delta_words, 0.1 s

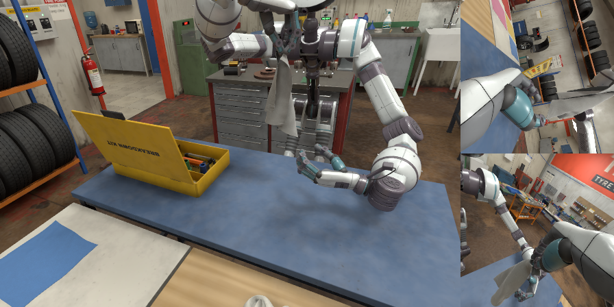R 147 148 843, 21 98 3, 97 -21 10, 0, tips 20 51 154, 31 66 155, 6 61 155. L 237 475 780, -39 -34 86, 92 -17 35, 39, tips 21 -28 153, 30 -88 155, 6 -87 154. Base. Camera 668, -4 51 86, 100 7 0

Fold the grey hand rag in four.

R right 0 open 1t503521492i498487495m501493497 L left 7 up 3 away 10 open 5t500502500i500498500m500497500 B500500500
